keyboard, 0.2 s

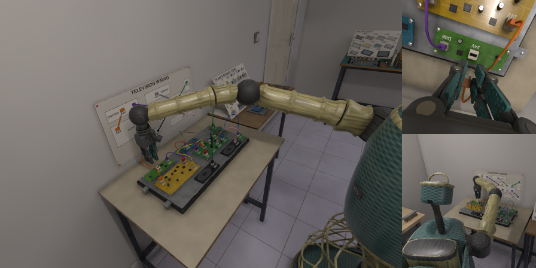R -282 622 754, 1 100 0, -60 1 -80, 17. Base. Camera 718, -4 55 83, 100 7 0

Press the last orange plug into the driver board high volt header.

> a1 f1 s1 x3
